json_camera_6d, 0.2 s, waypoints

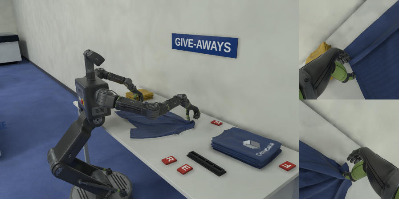R 321 141 1866, 9 93 37, 84 -27 47, 41, tips 15 19 125, 21 75 126, 4 75 125, -13 76 121, -28 78 109. L -104 28 2276, -4 96 28, -85 11 -51, 44, tips 15 -17 124, 21 -76 125, 4 -77 125, -13 -77 122, -28 -79 110. Base. Camera 828, -3 -94 -34
{"right": {"position": [0.321, 0.141, 1.866], "rotation": [-0.535, -0.268, 0.801, 0.841, -0.265, 0.472], "gripper": 0.041, "thumb": [0.015, 0.019, 0.125], "index": [0.021, 0.075, 0.126], "middle": [0.004, 0.075, 0.125], "ring": [-0.013, 0.076, 0.121], "little": [-0.028, 0.078, 0.109]}, "left": {"position": [-0.104, 0.028, 2.276], "rotation": [0.519, 0.261, -0.814, -0.854, 0.113, -0.508], "gripper": 0.044, "thumb": [0.015, -0.017, 0.124], "index": [0.021, -0.076, 0.125], "middle": [0.004, -0.077, 0.125], "ring": [-0.013, -0.077, 0.122], "little": [-0.028, -0.079, 0.110]}, "base": [0.000, 0.000, 0.000]}

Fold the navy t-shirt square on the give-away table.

{"right": {"position": [0.319, 0.131, 1.861], "rotation": [-0.535, -0.267, 0.802, 0.841, -0.257, 0.475], "gripper": 0.044, "thumb": [0.015, 0.017, 0.125], "index": [0.021, 0.077, 0.126], "middle": [0.004, 0.076, 0.125], "ring": [-0.013, 0.078, 0.121], "little": [-0.028, 0.079, 0.109]}, "left": {"position": [-0.112, 0.026, 2.270], "rotation": [0.519, 0.263, -0.814, -0.855, 0.126, -0.504], "gripper": 0.049, "thumb": [0.015, -0.015, 0.124], "index": [0.021, -0.079, 0.125], "middle": [0.004, -0.079, 0.125], "ring": [-0.013, -0.080, 0.122], "little": [-0.028, -0.082, 0.110]}, "base": [0.000, 0.000, 0.000]}
